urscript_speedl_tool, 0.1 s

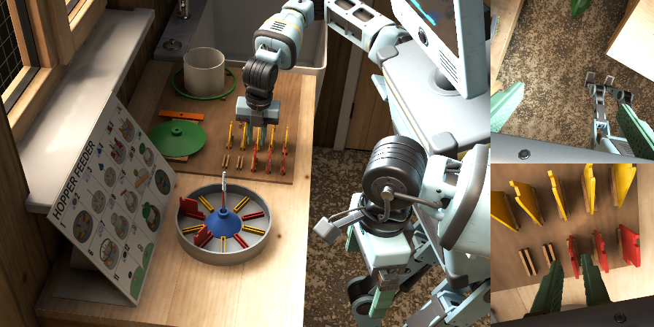R 65 990 1200, 0 100 -1, 99 0 -12, 22. L 201 684 521, 0 100 0, -15 0 99, 110. Base. Camera 1082, 2 67 74, 100 -4 0

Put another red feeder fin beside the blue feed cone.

speedl(in_tool([-0.003, -0.003, 0.076, 0.00, 0.00, 0.00]), a=5) # right
rq_move(203) # right
speedl(in_tool([0.000, 0.000, 0.000, 0.00, 0.00, 0.00]), a=5) # left
rq_move(0) # left
set_base([0.000, 0.000, 0.00])
